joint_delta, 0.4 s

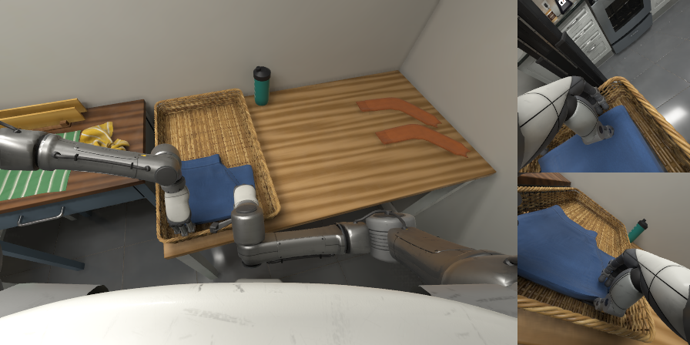R joints 29 18 -88 108 -15 -89 92, 425 57 844, 10 3 -99, 99 9 10, 33, tips 14 26 134, 25 76 135, 6 75 135, -11 73 131. L joints 57 58 -97 119 91 -64 -101, 375 246 844, 10 2 -99, 97 21 10, 34, tips 14 -25 134, 24 -76 135, 7 -75 135, -11 -74 132. Torso joints 862. Base. Head 0 58. Camera 124 2 1546, 53 0 -85, 0 -100 0

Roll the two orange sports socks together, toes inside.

R500502500502500500500497t500502500i500499500m500499500r500501500 L500500500500500500500496t500498500i500503500m500501500r500500500 B500500500
